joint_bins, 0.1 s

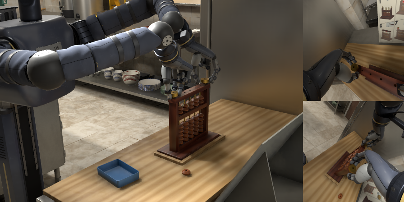R joints 95 18 -83 77 110 -67 -30, 552 43 230, 0 -2 -100, 5 100 -2, 31, tips 16 24 125, 24 70 125, 6 70 125, -9 41 58, -22 40 53. L joints 117 38 -111 101 72 -86 97, 590 214 231, 0 1 -100, -82 -58 0, 30, tips 15 -24 124, 24 -70 125, 6 -69 124, -10 -41 57, -22 -41 51. Torso joints 647. Base. Camera 1025 -986 614, -44 83 -34, 89 46 -3

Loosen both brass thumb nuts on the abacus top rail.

137 132 116 143 109 140 177 93 128 128 128 128 128 128 128 128 128 128 128 130 128 128 130 126 139 131 131 130 147 93 88 128 129 128 128 128 128 128 127 128 128 127 129 128 128 129 128 128 128 128
